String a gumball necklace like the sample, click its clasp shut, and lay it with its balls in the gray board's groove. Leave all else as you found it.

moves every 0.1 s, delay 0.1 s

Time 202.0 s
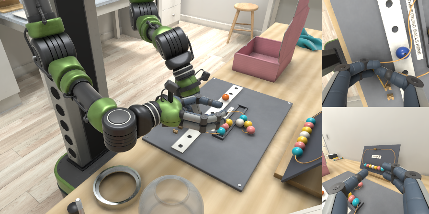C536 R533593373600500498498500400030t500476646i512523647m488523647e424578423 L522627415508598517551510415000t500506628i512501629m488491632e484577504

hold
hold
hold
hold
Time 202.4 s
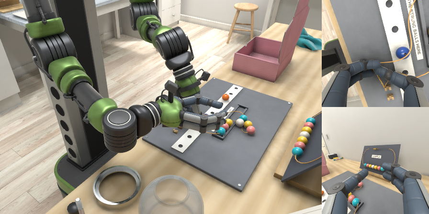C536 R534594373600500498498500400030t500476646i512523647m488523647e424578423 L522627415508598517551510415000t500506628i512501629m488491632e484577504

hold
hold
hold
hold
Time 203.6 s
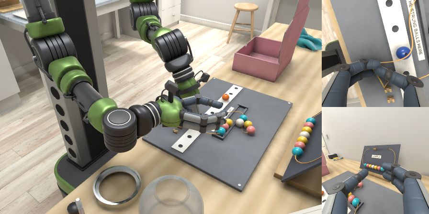C536 R534594373600500498498500400030t500476646i512523647m488523647e424578423 L521629415510597520551512415000t500506628i512501629m488491632e484577503

L498503497
hold
hold
hold
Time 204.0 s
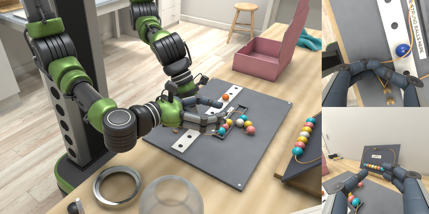C536 R534594373600500498498500400030t500476646i512523647m488523647e424578423 L521630414511597522551513415000t500506628i512501629m488491632e484576501

hold
hold
hold
hold
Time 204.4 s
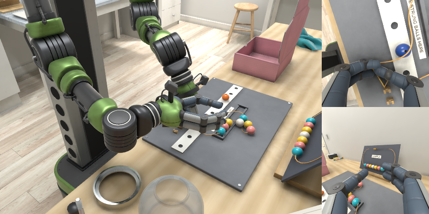C536 R534594373600500498498500400030t500476646i512523647m488523647e424578423 L521630414511597522551513415000t500506628i512501629m488491632e484576501

hold
hold
hold
hold
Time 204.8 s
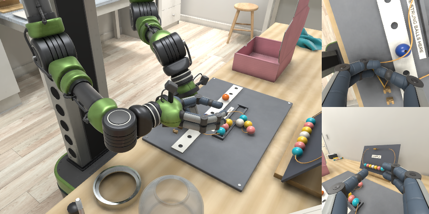C536 R534594373600500498498500400030t500476646i512523647m488523647e424578423 L521630414511597522551513415000t500506628i512501629m488491632e484576501

hold
hold
hold
hold
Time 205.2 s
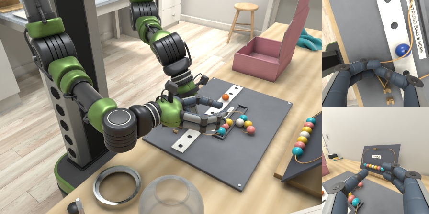C536 R534594373600500498498500400030t500476646i512523647m488523647e424578423 L521630414511597522551513415000t500506628i512501629m488491632e484576501

Lt500492495i500503498m500511494
L500500500t500498498i500496500m500505496
Lt500507501i500488502m500497498
Lt500510501i500485502m500494498
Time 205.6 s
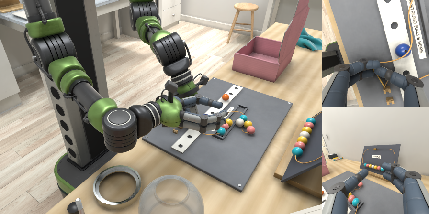C536 R534594373600500498498500400030t500476646i512523647m488523647e424578423 L521630414511597522551513415000t500506628i512499629m488491632e484576501

L500499500i500487502m500494498
L500498500t500506501i500491501
L500497500t500502500i500497500m500498500
L500497501i500499500
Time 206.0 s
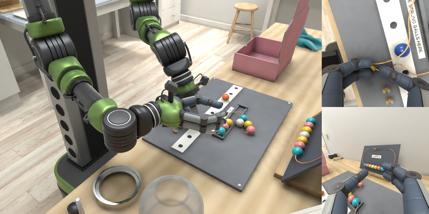C536 R534594373600500498498500400030t500476646i512523647m488523647e424578423 L521630414511597522551513415014t500516629i512485630m488485630e485576500

L500496501
hold
L499497501
hold
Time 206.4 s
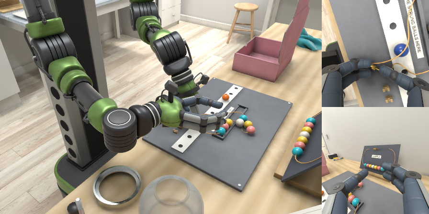C536 R534594373600500498498500400030t500476646i512523647m488523647e424578423 L521629414511597522551513415014t500516629i512485630m488485630e485576500

L499498501
hold
hold
L500496502499496500500t500503500i500497500m500497500
L500493502498492501500
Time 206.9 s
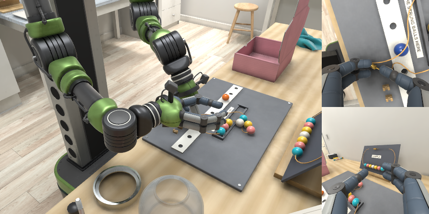C536 R534594373600500498498500400030t500476646i512523647m488523647e424578423 L521629414511597522551513415014t500516629i512485630m488485630e485576500

L500491503495486501500
L499492503494481501500i500499500
L499494504493478500500
L499495505492477500500
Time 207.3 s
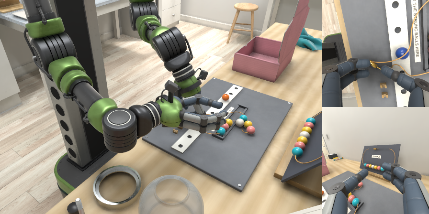C536 R534594373600500498498500400030t500476646i512523647m488523647e424578423 L521626414506598518564510424020t500519629i512482631m488482630e484576501

L499496506492477501500
L498497506492477501500
L498497507492477501500
L498498507492477500500
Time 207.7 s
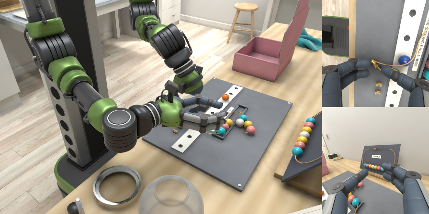C536 R534594373600500498498500400030t500476646i512523647m488523647e424578423 L520625415502599510582504443020t500519629i512482631m488482630e484577503

L498498507492477500500
L498499507493478500500
L498500505495484501500
hold
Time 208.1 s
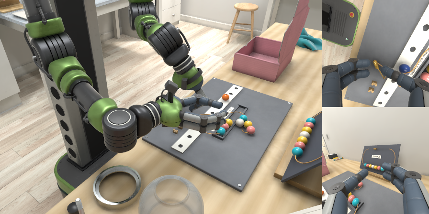C536 R534594373600500498498500400030t500476646i512523647m488523647e424578423 L520625417500600501594501466020t500519629i512482631m488482630e483578506

hold
L500499501
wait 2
L500501501
L500503501500501499500
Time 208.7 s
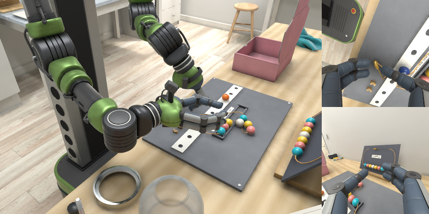C536 R534594373600500498498500400030t500476646i512523647m488523647e424578423 L520625417499600500595501470020t500519629i512482631m488482630e483578506

L500505501
L500506501500501499500
L499507501500501499500
L500507501
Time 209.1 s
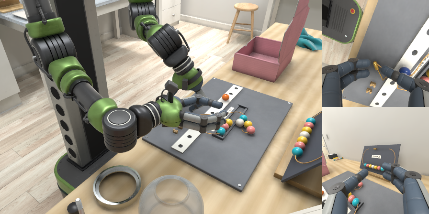C536 R534594373600500498498500400030t500476646i512523647m488523647e424578423 L520627417500600500595500469020t500519629i512482631m488482630e483578507

L500507501
L500507501
L500506501
L500505501
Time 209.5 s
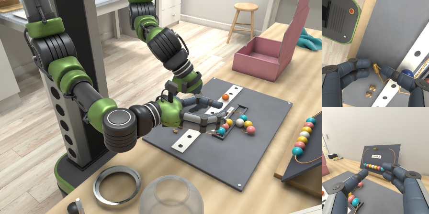C536 R534594373600500498498500400030t500476646i512523647m488523647e424578423 L520629417501600500595500469020t500519629i512482631m488482630e483578507

L500505501
L500504501
L500504501
L500504501
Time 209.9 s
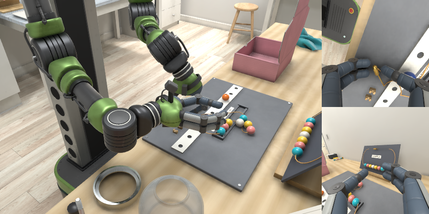C536 R534594373600500498498500400030t500476646i512523647m488523647e424578423 L520631417501600500595500469020t500519629i512482631m488482630e483578507

hold
L499499501
Lt500501501
hold
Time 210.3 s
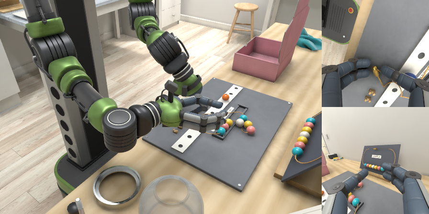C536 R534594373600500498498500400030t500476646i512523647m488523647e424578423 L520631417501600500595499469020t500519629i512482631m488482630e483578507

Lt500501501
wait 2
Lt500495500i500505500m500505500
hold
Lt500495500i500505500
Lt500495500i500505500m500505500
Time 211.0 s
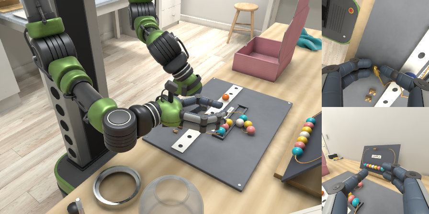C536 R534594373600500498498500400030t500476646i512523647m488523647e424578423 L520631417501600500595499469014t500516629i512485631m488485630e483578507

Lt500495500i500505500m500505500
Lt500495500i500505500m500505500
Lt500495500i500505500m500505500
Lt500501500i500505500m500501500
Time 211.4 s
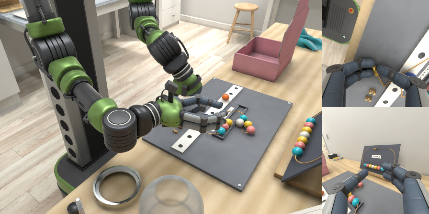C536 R534594373600500498498500400030t500476646i512523647m488523647e424578423 L520631417501600500595499469003t500511629i512490631m488490631e483578507

Lt500499499i500500499m500501499
Lt500497498i500500499m500502498
L500500501i500500499
L500500501m500503498
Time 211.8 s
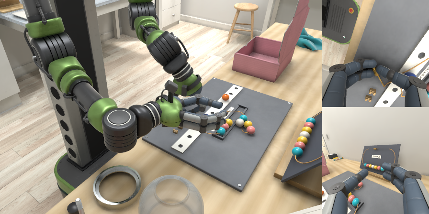C536 R534594373600500498498500400030t500476646i512523647m488523647e424578423 L520631417501600500595500469000t500509629i512493630m488490631e483578507

hold
Lm500504498
hold
hold
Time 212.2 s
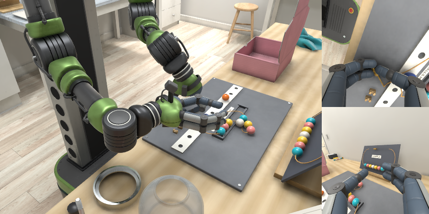C536 R534594373600500498498500400030t500476646i512523647m488523647e424578423 L520631417501600500595499469000t500508629i512494630m488490631e483578507

hold
hold
L500499501
L500498501500501500500
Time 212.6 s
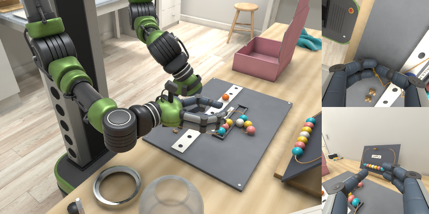C536 R534594373600500498498500400030t500476646i512523647m488523647e424578423 L520631417501600500595500469000t500508629i512494630m488490631e483578507

L501498501500505500500
L501498501500510500500
L501499501500514500500
L502499501500516500500
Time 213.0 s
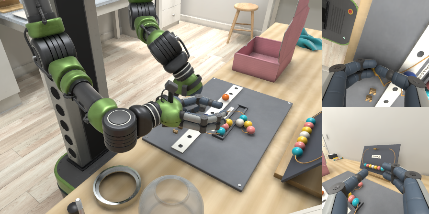C536 R534594373600500498498500400030t500476646i512523647m488523647e424578423 L520631417501600500594500465000t500508629i512494630m488490631e483578507

L502499501500517500500
L502499500499517500500
L502499500499516501500
L502500500499516501500
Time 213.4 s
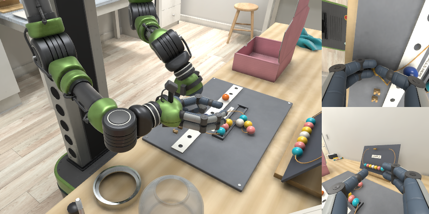C536 R534594373600500498498500400030t500476646i512523647m488523647e424578423 L521631417501600501585500448000t500508628i512494630m488490631e483578510

L502500500500516500500
L502500501500516500500
L502499500500516500500
L502499500500516500500
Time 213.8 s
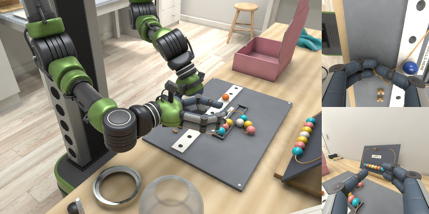C536 R534594373600500498498500400030t500476646i512523647m488523647e424578423 L522631417500600500574500433000t500508628i512494630m488490631e483579511

L502499500499517500500
L502499500499516500500
hold
L500499501500506500500
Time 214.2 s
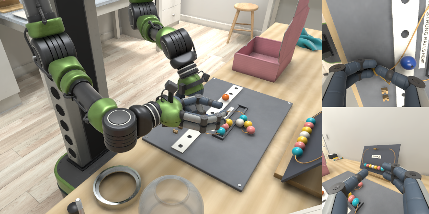C536 R534594373600500498498500400030t500476646i512523647m488523647e424578423 L522631417500600500560500420000t500508628i512494630m488490631e483579512

hold
hold
hold
hold
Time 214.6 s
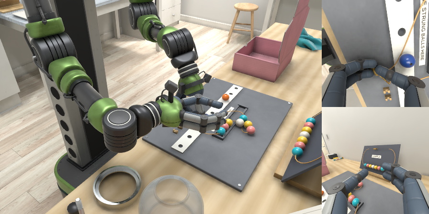C536 R534594373600500498498500400030t500476646i512523647m488523647e424578423 L523631417500600500556500417000t500508628i512494630m488490631e483579512

L498500501
L496500502
L494500502
L493499503
L492499503
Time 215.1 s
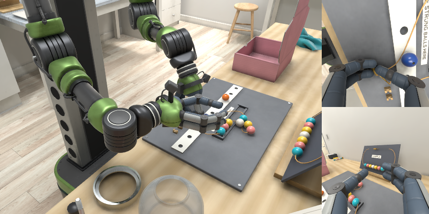C536 R534594373600500498498500400030t500476646i512523647m488523647e424578423 L521631417500600500556500417000t500508628i512494630m488490631e483579513

L493499503
L495500502
hold
hold
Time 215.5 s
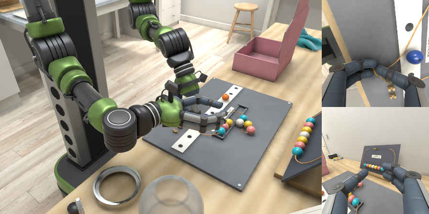C536 R534594373600500498498500400030t500476646i512523647m488523647e424578423 L519631417500600500556500417000t500508628i512494630m488490631e482579514

L499499501
hold
hold
hold
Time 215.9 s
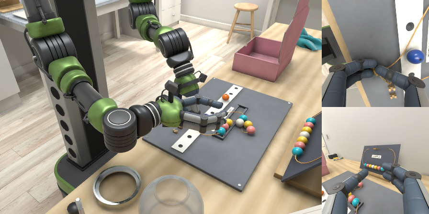C536 R534594373600500498498500400030t500476646i512523647m488523647e424578423 L519631417500600500556500417000t500508628i512494630m488490631e482579514

L502499499
L504499498500501500500
L506499497
L506499498500502500500
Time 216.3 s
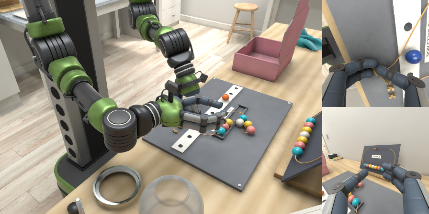C536 R534594373600500498498500400030t500476646i512523647m488523647e424578423 L520631417500600500556500417000t500508628i512494630m488490631e482579514

L506499498
L505499498
L504499499
hold
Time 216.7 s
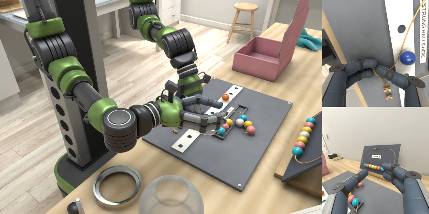C536 R534594373600500498498500400030t500476646i512523647m488523647e424578423 L522631416500600500554500416000t500508628i512494630m488490631e483579512

hold
hold
hold
L499500500
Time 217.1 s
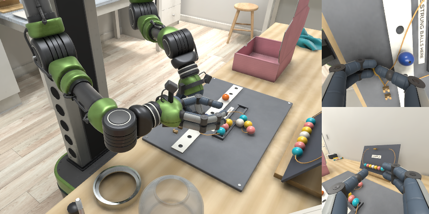C536 R534594373600500498498500400030t500476646i512523647m488523647e424578423 L522631416500600500554500416000t500508628i512494630m488490631e483579512

L499500499
L498501499
L498500498
hold
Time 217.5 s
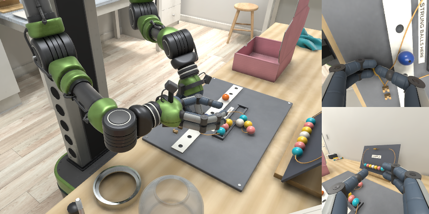C536 R534594373600500498498500400030t500476646i512523647m488523647e424578423 L522631415500600500554500416000t500508628i512494630m488490631e483579511

L499499498
L499500499
L498500498
hold
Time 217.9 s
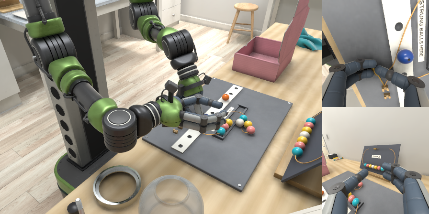C536 R534594373600500498498500400030t500476646i512523647m488523647e424578423 L522631414500600500554500416000t500508628i512494630m488490631e484579511

L498500498
hold
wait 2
L498500499
L498500498
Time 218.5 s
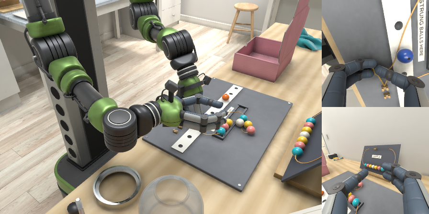C536 R534594373600500498498500400030t500476646i512523647m488523647e424578423 L522631414500600500554500416000t500507628i512493630m488490631e484578510

L497500497
hold
L497500496
hold
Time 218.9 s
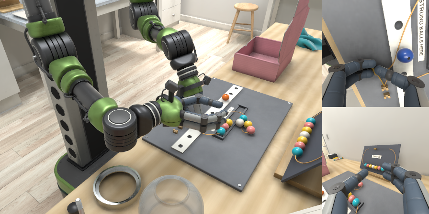C536 R534594373600500498498500400030t500476646i512523647m488523647e424578423 L522631414500600500554500416000t500507628i512493630m488490631e484578510

hold
Lt500499500i500502500
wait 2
L496500496
L496500495
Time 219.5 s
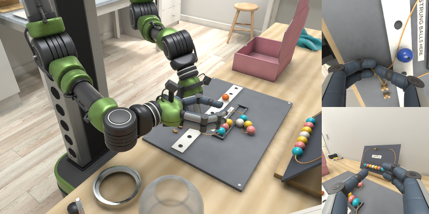C536 R534594373600500498498500400030t500476646i512523647m488523647e424578423 L522631414500600500554500416000t500507628i512492630m488490631e484578510

hold
L495500494
hold
L495500493
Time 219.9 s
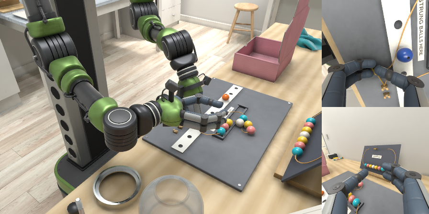C536 R534594373600500498498500400030t500476646i512523647m488523647e424578423 L522631414500600501554500416000t500506628i512492630m488490631e484578510

hold
hold
hold
L496500494499502500500
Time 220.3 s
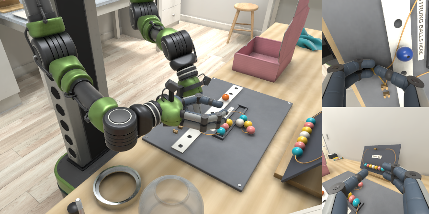C536 R534594374600500498498500400030t500476646i512523647m488523647e424578423 L521631413500600501554500416000t500506628i512491630m488490631e484578509

L497500495500503500500
L498501495500504500500
L499501496500504500500
L500501497499505500500
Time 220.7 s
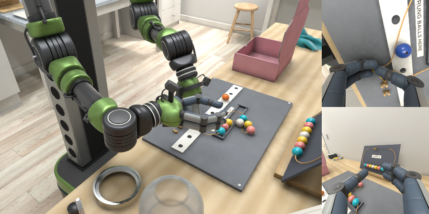C536 R534594373600500498498500400030t500476646i512523647m488523647e424578423 L521631412500600501552500414000t500506628i512495628m488488632e484578509

L501501499500505500500
hold
hold
hold
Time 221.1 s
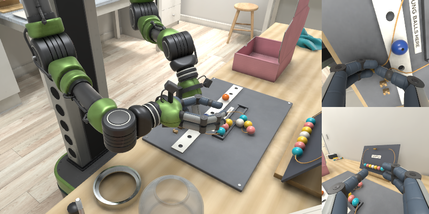C536 R533594373600500498498500400030t500476646i512523647m488523647e424578423 L521631411500600500547500412000t500507628i512495628m488489632e484578508

hold
L500498502m500503499
L500496502t500499500i500499500m500501500
L500493502t500502500i500498500m500498500
L500490501499499500500t500503500i500497500m500497500
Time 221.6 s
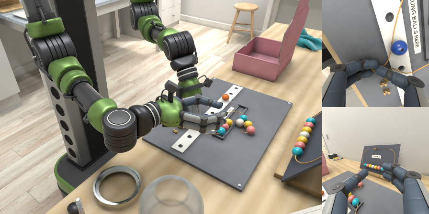C536 R534594373600500498498500400030t500476646i512523647m488523647e424578423 L521631411500600501547501412000t500507628i512495629m488488632e484578508

L500488501499493500500t500505500i500496500m500496499
L500488501500486500500t500506500i500493501m500496499
L499490501500481500500t500506500i500493501m500498499
L499492500500478500500t500504501i500494502
